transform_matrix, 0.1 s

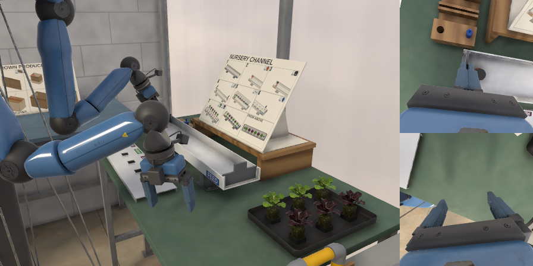R 537 -93 909, 12 9 -99, 98 -17 10, 94. L 309 491 975, 38 33 -86, 64 -76 0, 5. Base. Camera 758 -739 1321, -21 92 -33, 98 22 -2
right matrix: 0.162 0.979 0.122 0.537 0.981 -0.173 0.088 -0.093 0.107 0.105 -0.989 0.909; gripper: 0.094
left matrix: 0.663 0.644 0.381 0.309 0.555 -0.765 0.326 0.491 0.502 -0.004 -0.865 0.975; gripper: 0.005
base: 0.000 0.000 0.000

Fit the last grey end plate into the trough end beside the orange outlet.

left matrix: 0.663 0.644 0.382 0.308 0.555 -0.765 0.326 0.491 0.502 -0.005 -0.865 0.971; gripper: 0.002
